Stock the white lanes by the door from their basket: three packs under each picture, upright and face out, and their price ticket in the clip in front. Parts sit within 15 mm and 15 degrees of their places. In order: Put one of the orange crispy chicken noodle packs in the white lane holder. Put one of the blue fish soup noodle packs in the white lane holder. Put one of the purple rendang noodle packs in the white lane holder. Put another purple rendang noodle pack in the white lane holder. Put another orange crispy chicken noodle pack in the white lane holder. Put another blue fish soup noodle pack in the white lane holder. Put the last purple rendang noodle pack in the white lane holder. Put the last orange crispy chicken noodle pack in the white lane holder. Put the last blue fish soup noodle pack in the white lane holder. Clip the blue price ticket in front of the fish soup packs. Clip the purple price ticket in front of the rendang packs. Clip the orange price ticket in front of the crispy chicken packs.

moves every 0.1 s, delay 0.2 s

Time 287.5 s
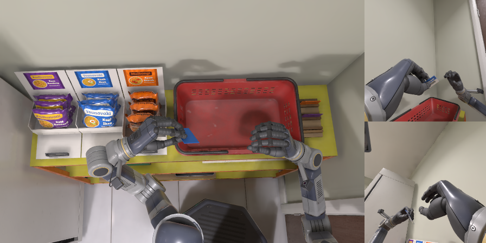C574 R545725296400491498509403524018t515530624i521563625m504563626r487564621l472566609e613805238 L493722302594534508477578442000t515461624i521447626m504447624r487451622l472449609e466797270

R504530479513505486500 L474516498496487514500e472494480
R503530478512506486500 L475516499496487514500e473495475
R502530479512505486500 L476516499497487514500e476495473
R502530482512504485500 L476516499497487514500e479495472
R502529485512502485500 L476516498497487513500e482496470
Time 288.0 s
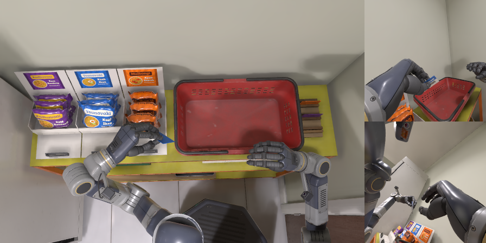C574 R547744287401514506486401499018t515530624i521563625m504563626r487564621l472566609e612809227 L476733302578557525474566429000t515461624i521447626m504447624r487451622l472449609e452793261

R502528487511501484500 L475517499496487513500e485496472
R502528488511500484500 L475517499496487514500e490497480
R502530489511499484500 L476517498497488514500e495498487
R503533489511500484500 L475518498496488513500e497500489
R505537489510500484500 L473521498494488513500
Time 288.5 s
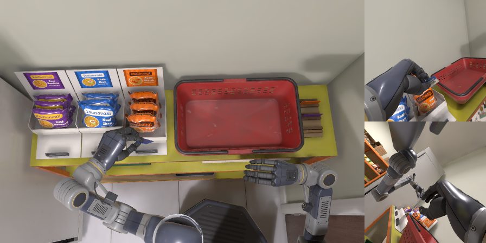C574 R548761279409539516458412479018t515530624i521563625m504563626r487564621l472566609e609810220 L461743303553577536478554419000t515461624i521447626m504447624r487451622l472449609e444791247

R508541488505501485500 L471523498492488513500
R511545487496504487500 L469524498491489512500
R513549487489506489500 L468525498490489511500
R514550487487506490500 L468526498490489512500
R516550488488506490500 L469526498490489512500
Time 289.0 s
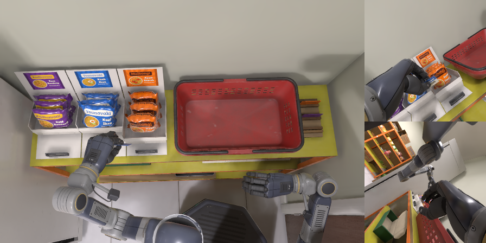C574 R551783274424561523435429472018t515530624i521563625m504563626r487564621l472566609e599812211 L444756302525590534486539409000t515461624i521447626m504447624r487451622l472449609e443791241

R516550488489506490500 L470525498490489512500
R516550487489506490500 L475524498491490510500
R516549487489505490500 L482522498494493507500
R516549488489505491500e492495488 L490521498497497504500
R516550488489506491500e497496488 L496521499499499502500
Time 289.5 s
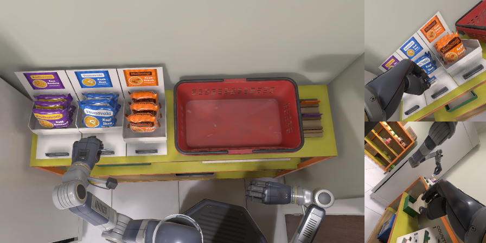C574 R560812267438577516422438496018t515530624i521563625m504563626r487564621l472566609e580809199 L427771301501598519499519402000t515461624i521447626m504447624r487451622l472449609e444793238

R513539490491504492500 L500516499
R507518495496502496500
L501500499
hold
hold
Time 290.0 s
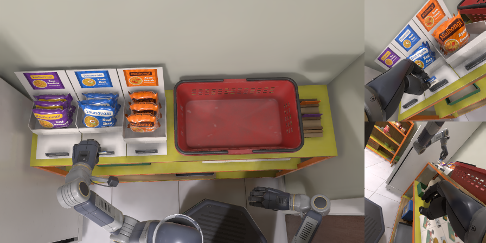C574 R567834261450586506414450512018t515530624i521563625m504563626r487564621l472566609e577807195 L424780300497599516501516401000t515461624i521447626m504447624r487451622l472449609e450797236

L501499499t500493498i499507497r501503499
hold
R500500500
R500500501 Lt500491497m500501500r500502499l500501500
hold
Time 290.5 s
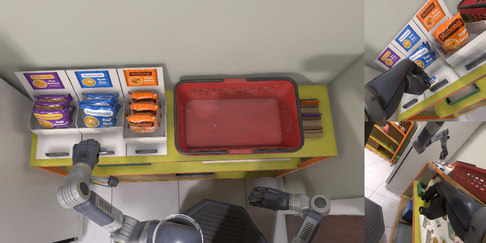C574 R567833262450587507414450512018t515530624i521563625m504563626r487564621l472566609e577807195 L424780300497599516501516401000t515461624i521448625m504447624r488452622l472449609e450797236

hold
hold
L500504500499502499500
L500509501499503499500
L500513501499502499500
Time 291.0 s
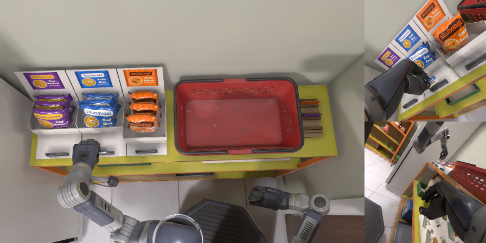C574 R567834262450586507414450512018t515530624i521563625m504563626r487564621l472566609e578807195 L423780300497599516501516401000t515461624i521448625m504448624r488452622l472450609e450797236

L501514499
L501512499
L501510500e511507504
L501508500e510506507
L501505501e507504506
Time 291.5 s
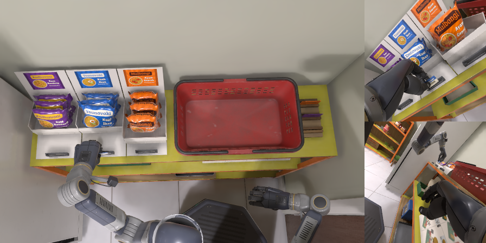C574 R567834262450586507414450512018t515530624i521563625m504563626r487564621l472566609e578807195 L423787301499599514499514401000t515461624i521448625m504448624r488452622l472450609e453800235

L501502503501501500500
L503500504502501500500
L505499503
L506499502
L506499501501501501500
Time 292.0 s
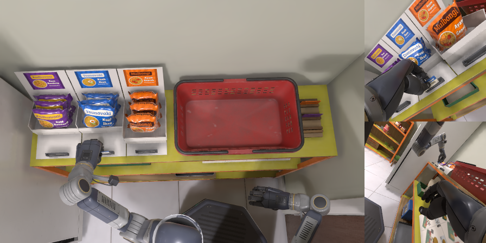C574 R567834262450586507414450512018t515530624i521563625m504563626r487564621l472566609e578807195 L424790303499599516498516401000t515461624i521448625m504448624r488452622l472450609e457802238

L506499500501504500500
L504499499500509498500
L500500499500514497500
L497502500500513494500
L496504500500508491500
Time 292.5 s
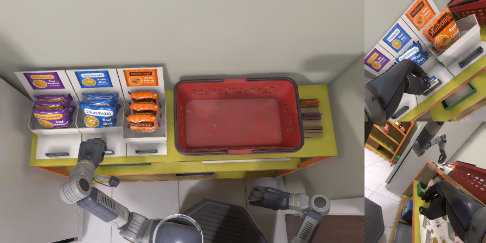C574 R567834262450586507414450512018t515530624i521563625m504563626r487564621l472566609e578807195 L426790303502599516489516402000t515461624i521448625m504448624r488452622l472450609e457802238

L496505499501503491500
L497505498502499493500
L498505498502496495500
L499505499501495497500
L499504499500494499500
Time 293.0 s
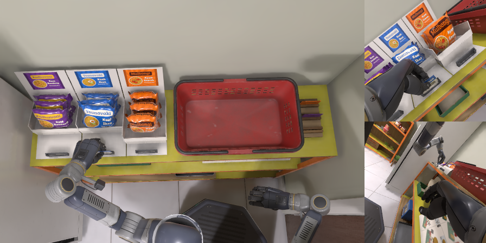C574 R567834262450586507414450512018t515530624i521563625m504563626r487564621l472566609e578807195 L425792303517597518483520404000t515461624i521447625m504448624r488453621l472450609e453800239

L500503499500493500500
L500502499500495500500
Lt499493498
hold
hold
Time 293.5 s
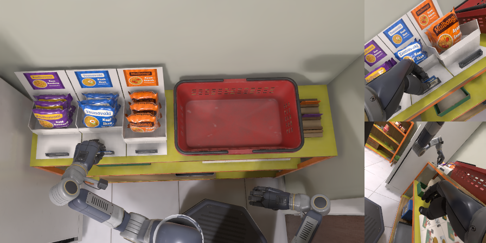C574 R567834262450586507414450512018t515530624i521563625m504563626r487564621l472566609e578807195 L424794303517597520492521403000t515460624i521447625m504448624r487452622l472450609e457802238

L500501498t500496499i500504499r500501499
L500501497t500500499i500499500r500500501
L500500497t500501500i500498500m500498500r500498500l500498500
L500498497t500503500i500497500m500497500r500497500l500497500
L500496497t500504500i500497500m500496500r500496500l500495500
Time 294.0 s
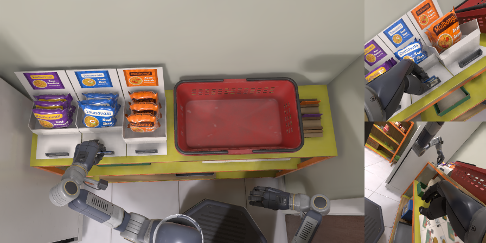C574 R567834262450586507414450512018t515530624i521563625m504563626r487564621l472566609e578807195 L424794303517597520492521403000t516461624i521446626m504448624r487451623l472450609e457802238

L501493496t500508500i500491500m500492500r499489499l499490500
L501487496t500506500m500492501r501490499l500491500
L501481498500499500500i500495500l500492500
L501478504503497501500m500497501r501495500l501493500
L502478512505495503500
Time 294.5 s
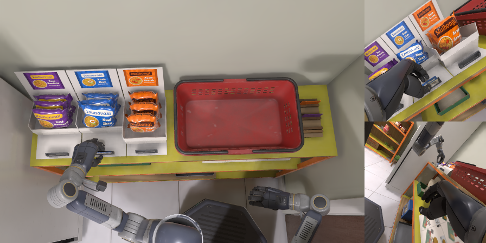C574 R567834262450586507414450512018t515530624i521563625m504563626r487564621l472566609e578807195 L424790302517597520492521403016t515469624i521437626m504439625r487440621l472439609e455801238

L502486521506494503500
L503496528506494503500
L503504532506494502500e510506504
L503507531506495502500
L502506521504497502500
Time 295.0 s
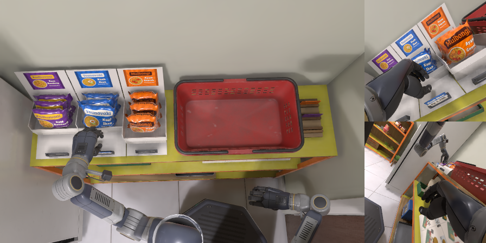C574 R567834262450586507414450512018t515530624i521563625m504563626r487564621l472566609e578807195 L424784313510595529501530404017t516469624i521437626m504437625r488436621l473434609e454800241

L501504511
L500503506
L500503505
L501504505
L501504505
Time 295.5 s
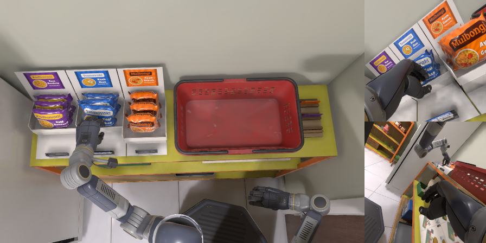C574 R567834262450586507414450512018t515530624i521563625m504563626r487564621l472566609e578807195 L424787322508594534504534406017t515469624i521437626m504438625r488436621l473434609e457802243

L501502504m500498501
Lm500497501
Lm500496501
Lr499500500
Li500499500m500495501
hold
Li501499500
Lr500499501
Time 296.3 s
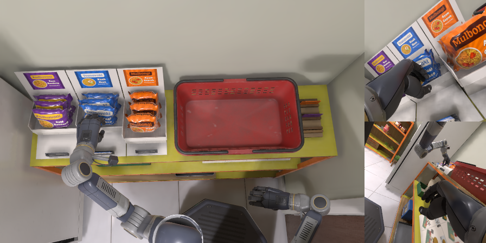C574 R567834262450586507414450512018t515530624i521563625m504563626r487564621l472566609e578807195 L424788324507594534504534406017t515469624i521437625m504438625r487437621l473434609e458802243

Lm501495502
Li500499500
hold
Lm500495501
hold
hold
Lm499495501r501500499
hold
hold
Lr500499500
Li499500500m500496502
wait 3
Lr499500501
Li501500500
hold
Lm500497501
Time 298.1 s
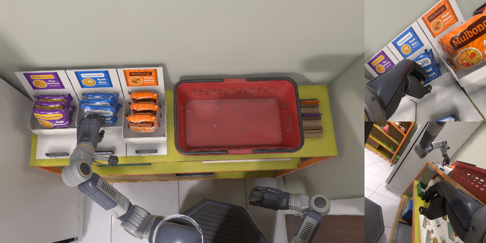C574 R567834262450586507414450512018t515530624i521563625m504563626r487564621l472566609e578807195 L424788324507594534504534406018t515469624i521437625m504436626r487436622l473434609e458802243

hold
hold
hold
hold
Lr500499499
hold
hold
hold
Lm500496500
hold
Lr500499501
hold
hold
Lr501500500
Lm500496502
hold
hold
hold
Lr499500500
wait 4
Lr500500501
hold
Lm500497501
hold
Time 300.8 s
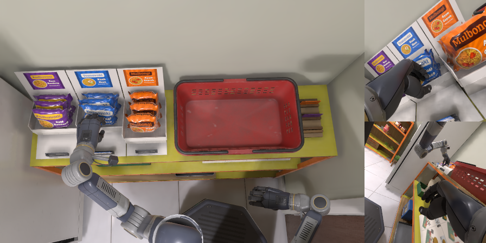C574 R567834262450586507414450512018t515530624i521563625m504563626r487564621l472566609e578807195 L424788324507594534504534406018t515469624i521437625m504436625r487436622l473434609e458802243

hold
Lr500500499
hold
Lr500499499
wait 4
Lr500499501
hold
Lm500496501
hold
hold
L502497496
L502493493
L501487490
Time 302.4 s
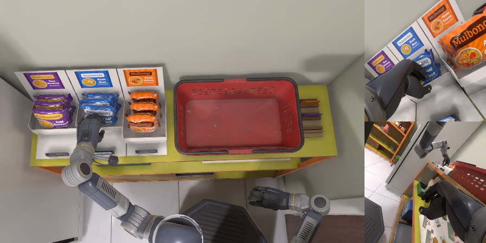C574 R567834262450586507414450512018t515530624i521563625m504563626r487564621l472566609e578807195 L424788324507594534504534406018t515469624i521437625m504437625r488436622l473434609e458802243

L501479487r500501500
L501469488m500501500
L505464490499500500500m500503499
L524471490495499501500
L544482488490498503500e490492505
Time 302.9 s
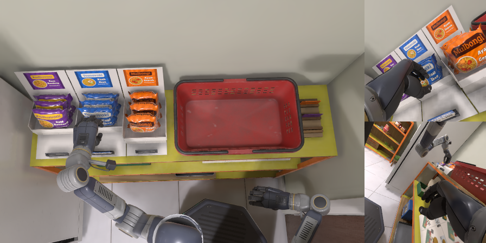C574 R567834262450586507414450512018t515530624i521563625m504563626r487564621l472566609e578807195 L425777319507594534504534406019t515469624i521437625m504434626r488436622l473434609e454799244

L553488488487497504500m500501500e489490506
L554488488487497503500e480482506
L554488488488498503500e471472506
L554489488487498503500e464461511
L555490490487497503500e460444517
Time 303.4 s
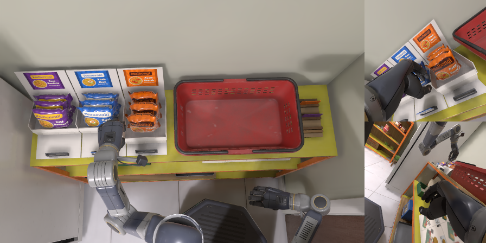C574 R567834262450586507414450512018t515530624i521563625m504563626r487564621l472566609e578807195 L449768313501599515507515401018t515469624i521437625m504436625r488436622l473434609e445792247

L555490492487497503500e460428523
L556491494486497503500e471418535
L556492497487497502500e490418545
L556493501491498501500e506426546
Re499500500 L557494505496498499500e515433541
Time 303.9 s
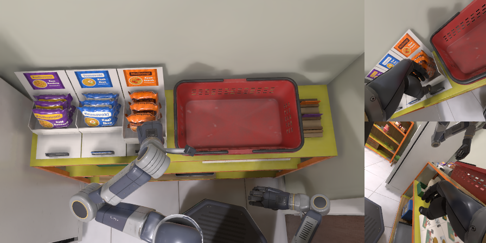C574 R567833262450586507414450512018t515530624i521563625m504563626r487564621l472566609e578807195 L478764308493599491512492401018t515469624i521437625m504437625r488436622l473434609e426760259

L556496507501498497500e522442535
L555497510505499496500e528460535
L553497514506500496500e537484541
L553499518506499496500
L552501519506499496500e543490534
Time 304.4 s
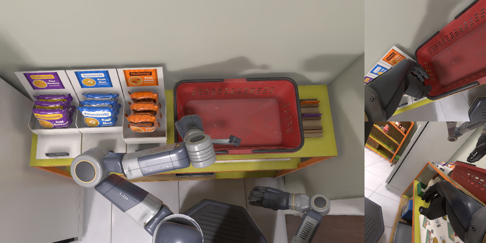C574 R567834262450586507414450512018t515530624i521563625m504563626r487564621l472566609e577807195 L507762312495599489515490402018t515469624i521437625m504437625r488436622l473434609e435727281

L551500519506499496500e541484526
L551500517506500496500e541479520
L552500515506500496500e543480517
L552500514506500496500e545488516
L553500513504501497500e546498516
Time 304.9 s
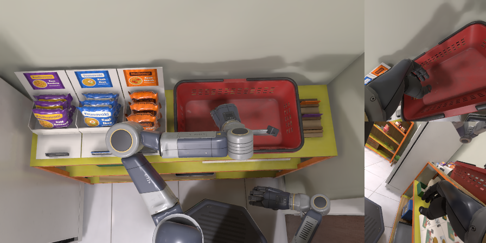C574 R567834262450586507414450512018t515530624i521563625m504563626r487564621l472566609e577807195 L535762323502600500516499401018t515469624i521437625m504437625r488436622l473434609e458719299

L554500511502503497500e546501513
L554500509500505497500
L553499506500506497500
L553499504500506497500e543505504
L554499503499506497500e543509502
